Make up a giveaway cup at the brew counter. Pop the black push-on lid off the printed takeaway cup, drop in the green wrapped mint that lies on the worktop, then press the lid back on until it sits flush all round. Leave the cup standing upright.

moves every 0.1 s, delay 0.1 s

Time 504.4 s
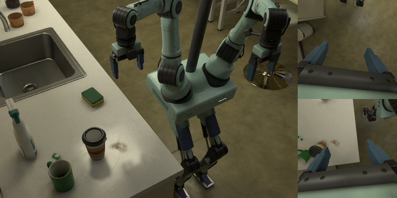C543 R480703502500600500586500552094e519667562 L603703498500600500586500552094e610673567

hold
R498502497500501500500
R494505492499503500497
R487511481498507499500
R478518470496512499500
R471524459495516499500
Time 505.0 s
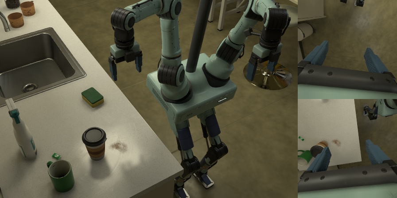C543 R478705499500600499588500548091e519666560 L603703498500600500586500552094e610673567

R466529452495518499500
R463531448494520499500
R462532447494520499497
R461532447494521499500
R461532447494520499500
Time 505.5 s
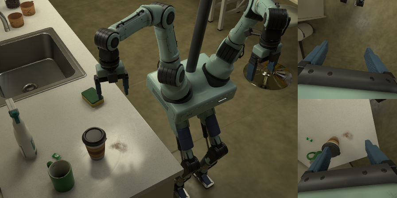C543 R465716480501600492597501525088e511668545 L603703498500600500586500552094e610673567

R462531448494520499500
R464530449494519499500
R469525457494517500500
R476520467495513500500
R484512479
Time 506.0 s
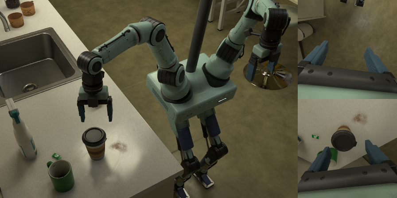C543 R452727461500599485600500500088e502674527 L603703498500600500586500552094e610673567

R492506489498504500500
hold
hold
hold
R500501500
R500505499
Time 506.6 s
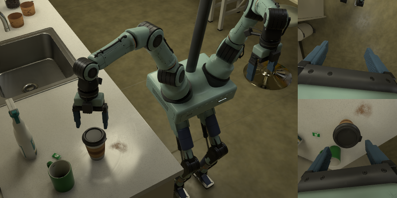C543 R449730457499598483600500495088e500676523 L603703498500600500586500552094e610673567

R500511497
R500519496
R500526494
R500527495
R500524496
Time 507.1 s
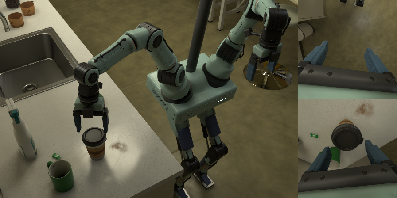C543 R449735456499598483600500495088e499677522 L603703498500600500586500552094e610673567

R500518498
R500512499
hold
hold
hold
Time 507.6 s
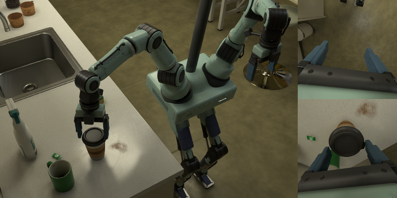C543 R449741455499598483600500495088e499677521 L603703498500600500586500552094e610673567

R499500500500500500483
hold
hold
R500500500
R500500500500500500494
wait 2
R503496498 L494502497498502500500
R507492496 L487506494496504501500
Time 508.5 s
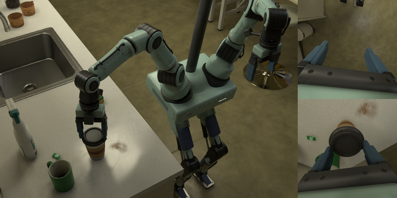C543 R449741455499598483600500495077e499677521 L603703498500600500586500552094e610673567

R517487489 L473511488492508501500
R528486482 L462516482488511502500
R541490474 L451520477485515502500
R550495468500499500500 L445523475482517503500
R554501466 L442524474481518503500
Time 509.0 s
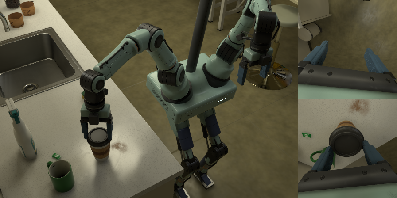C543 R456738451499598483600500495077e500677521 L594707494498599490590506542094e609672570

R553505467 L440524474481518503500
R544509473500499500500 L440523473481518503500
R533512479 L439523473481518503500
R520511487 L440523473481518503500
R511509493 L439523474481518503500
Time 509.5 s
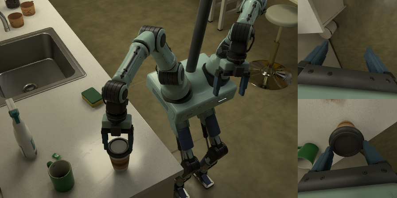C543 R474739439499598483600500496077e502677519 L571717483490594467597516517094e606671571

L439523474481518503500
L439523474481518503500
L439523474481518504500
L439523475481518504500
L439523475481518504500
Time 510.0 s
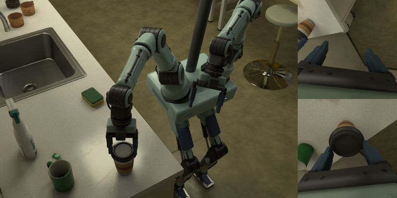C543 R477741437499598483600500497077e503678518 L548726473477583449597521489094e600672567

L439522475481518503500
L439522475481518503500
L439522475481518503500
L439522476481518503500
L439522476481518503500
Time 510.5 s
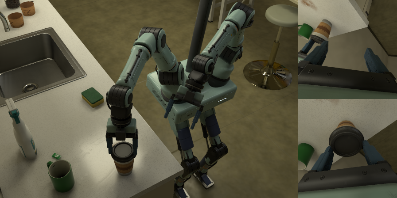C543 R477741437499598483600500497077e503678518 L524734463460567438590518461094e591677558

L439522476480518503500
L439522476480518503500
L442521478481518503500
L445520480483516503500
L457516483486513503500
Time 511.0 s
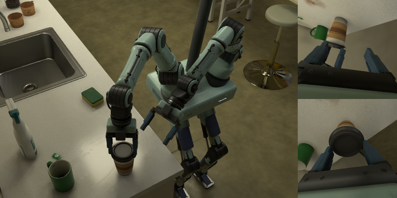C543 R477741437499598483600500497077e503678518 L501743454442550435577508437094e580688546

L468512487490510502500
L482507491493506502500
hold
L497501498
hold
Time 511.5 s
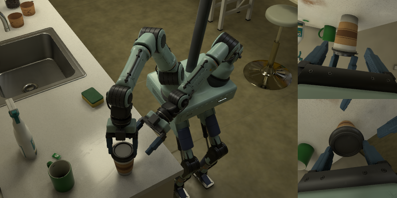C543 R477741437499598483600500497077e503678518 L488747449433539437568500427094e576699537

hold
L495503496
L489507491
L481512484
L475515479
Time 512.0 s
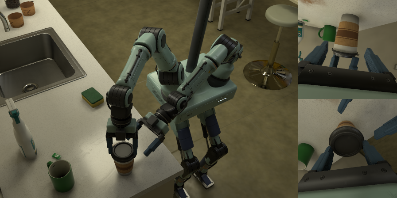C543 R477741437499598483600500497077e503678518 L487748448433539437568500427094e575700537

L473515477
L475514478
L481511483
L488508488
L494505493
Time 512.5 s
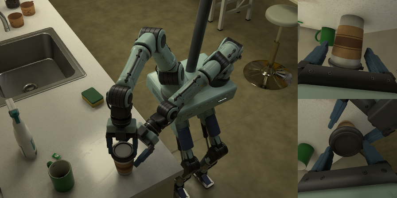C543 R477741437499598483600500497077e503678518 L477754440433539437568500427094e569716530

hold
hold
L499500499500500500477
hold
hold
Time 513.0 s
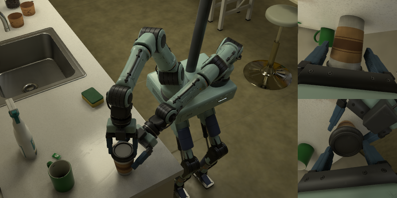C543 R477741437499598483600500497077e503678518 L476754439433539437568500427079e567720529

hold
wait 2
R500499500 L500500500500500500497
R500497500
R500492500
R500488500
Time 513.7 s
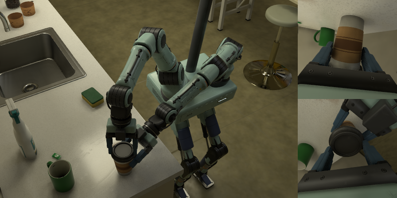C543 R477741437499598483600500497077e503678518 L476754439433539437568500427073e567720529

R500486500
R500488500
R500492500
hold
hold
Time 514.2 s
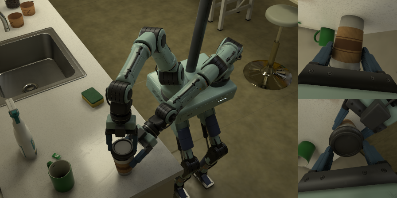C543 R477737437499598483600500497077e503677518 L476754439433539437568500427073e567720529

hold
hold
R494499501 L500500500500500500521
R487498503 L501500501
R472499508 L503499503
R458500512 L507498507
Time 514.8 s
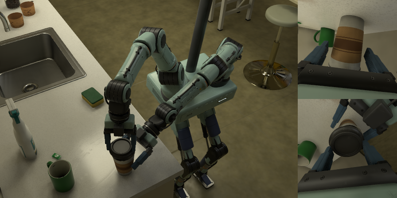C543 R475736438499598483600500497077e503678518 L476754439433539437568500427094e567720529

R444503516 L514497513
R435507518 L521497520
R434512518 L527496524
R438519517 L529496525
R453533513 L525496521
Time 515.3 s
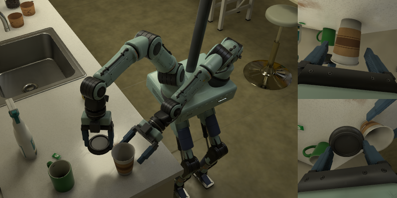C543 R453738443500599483600500497077e498681515 L482753445432538437568500427094e571709533

R467547509 L519497516
R483560505
R492564502 L505500505
R497558501
R500547501e493507496
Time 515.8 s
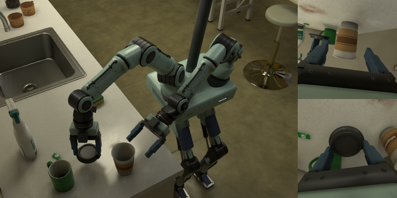C543 R443758446499598483600500497077e493686511 L488752450433539437568500427094e574699538

R500531501 L500500500
R500518501500500500512
R500508500
hold
hold
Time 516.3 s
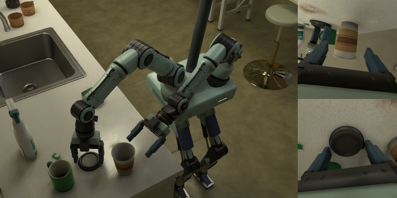C543 R443768446499598483600500497089e491688509 L488752450433539437568500427094e574699538

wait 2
R500496500
R499491500500500500491
R495484501500502500500
R488479503500505500486
R474481507500510500500
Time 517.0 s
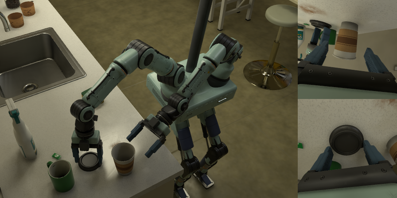C543 R442766446500599483600500496080e491688510 L488752450433539437568500427094e574699538

R461485510500515500491
R448492513500519500500
R440496515500522500496
R438499515500523500500
R441500515500522500500
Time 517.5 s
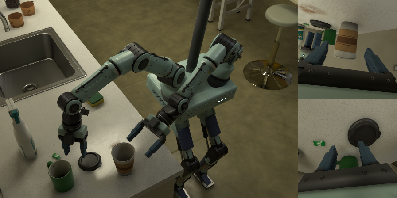C543 R428761450496599483597500478057e486692508 L488752450433539437568500427094e574699538

R452501512500518500500
R465500509499513501500
R480500506
R490500503499504501500
hold
